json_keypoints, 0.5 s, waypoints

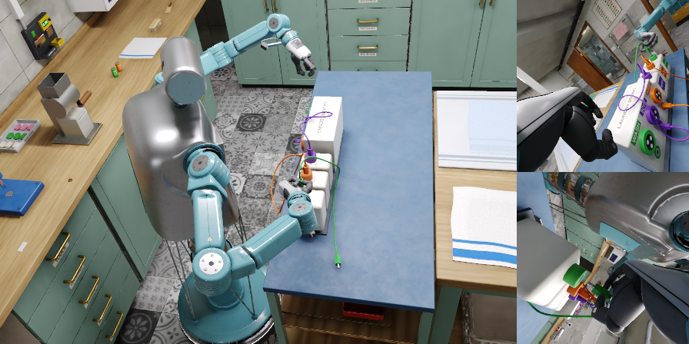R 327 -269 1081, 78 57 -27, -60 80 -3, 2, tips 18 37 105, 18 62 106, 6 45 63. L 543 142 1131, 9 -33 -94, -24 91 -34, 14, tips 17 -27 107, 17 -68 107, 6 -44 74. Base. Camera -40 -1258 2158, 17 70 -69, 92 -36 -15
{"right": {"points": [234.2, -337.8, 1112.8, 333.9, -278.2, 1080.9, 320.9, -260.8, 1080.3], "thumb": [18.3, 36.5, 105.1], "index": [18.2, 62.0, 106.1], "middle": [6.1, 44.6, 62.6]}, "left": {"points": [533.3, 181.4, 1243.6, 539.4, 157.5, 1124.9, 547.6, 126.5, 1136.5], "thumb": [17.4, -26.9, 106.7], "index": [17.4, -67.9, 107.2], "middle": [6.4, -44.1, 73.7]}, "base": [0.0, 0.0, 0.000]}

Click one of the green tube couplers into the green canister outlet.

{"right": {"points": [234.3, -337.9, 1112.9, 333.5, -277.6, 1080.9, 321.5, -261.5, 1080.3], "thumb": [21.0, 55.2, 92.3], "index": [22.0, 43.0, 95.1], "middle": [6.1, 44.6, 62.5]}, "left": {"points": [533.3, 181.4, 1243.5, 539.5, 157.5, 1124.9, 547.6, 126.5, 1136.5], "thumb": [17.2, -26.8, 106.7], "index": [17.4, -67.8, 107.2], "middle": [6.5, -44.1, 73.8]}}
